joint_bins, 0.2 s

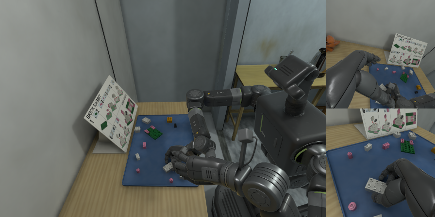R joints 97 12 -93 101 43 -105 152, 564 -2 32, 42 25 -87, 52 -85 1, 22, tips 15 21 125, 16 73 126, 6 44 74, -10 41 66, -22 39 60. L joints 86 54 -28 109 93 -77 75, 501 167 336, 0 -84 -54, -100 -3 4, 96, tips 15 12 123, 21 -106 124, 4 -106 125, -13 -107 122, -28 -104 102. Torso joints 165. Camera 597 504 789, -3 -78 -62, -99 8 -6

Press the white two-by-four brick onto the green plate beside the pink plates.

127 128 127 127 127 129 128 40 128 131 128 128 126 128 128 128 128 128 128 128 128 128 128 128 128 128 128 128 128 128 255 128 128 128 128 128 128 128 128 128 128 128 128 128 128 128 128
